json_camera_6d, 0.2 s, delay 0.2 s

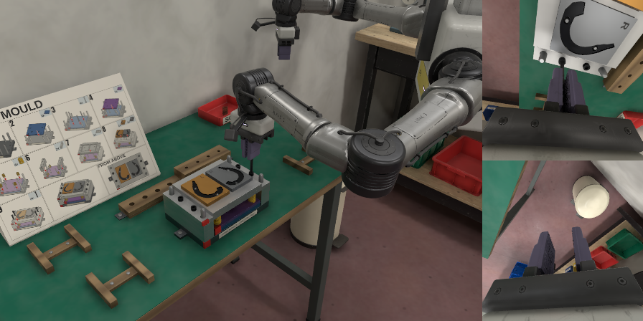R 148 -370 1559, -1 83 56, -4 -56 83, 28. L 24 -22 1101, -2 84 54, -77 -36 53, 6. Base. Camera 754, 1 -83 -56
{"right": {"position": [0.148, -0.370, 1.559], "rotation": [-0.999, 0.014, -0.036, -0.038, -0.556, 0.831], "gripper": 0.028}, "left": {"position": [0.024, -0.022, 1.101], "rotation": [-0.636, 0.403, -0.658, -0.771, -0.358, 0.526], "gripper": 0.006}, "base": [0.000, 0.000, 0.000]}

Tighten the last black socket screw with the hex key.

{"right": {"position": [0.148, -0.370, 1.559], "rotation": [-0.999, 0.014, -0.036, -0.038, -0.555, 0.831], "gripper": 0.028}, "left": {"position": [0.022, -0.022, 1.103], "rotation": [-0.997, -0.077, 0.030, 0.067, -0.558, 0.827], "gripper": 0.000}, "base": [0.000, 0.000, 0.000]}
